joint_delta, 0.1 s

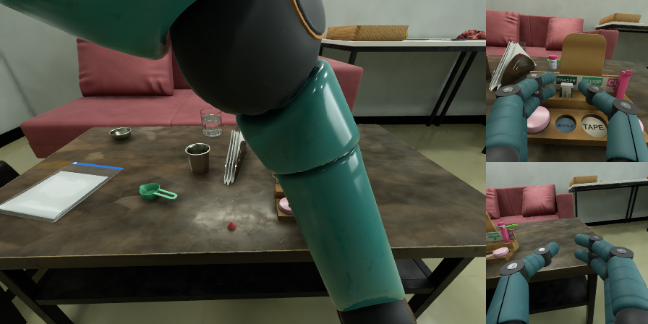R joints 2 42 -8 101 46 29 81, 451 -370 96, 99 16 -1, 16 -99 -3, 21, tips 0 -20 146, 12 18 147, -12 18 146. L joints 105 -12 -145 59 -149 104 64, 540 -39 74, 97 23 -1, 23 -97 0, 30, tips 0 24 145, 12 -23 146, -12 -23 147. Torso joints 278. Base. Head 14 32. Camera 172 21 340, 83 20 -52, 24 -97 0

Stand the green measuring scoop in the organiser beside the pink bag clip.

R500500500500500500500499t500500500i500500500m500500500 L527505516543510523506501t500500500i500501500m500501500 B500500500
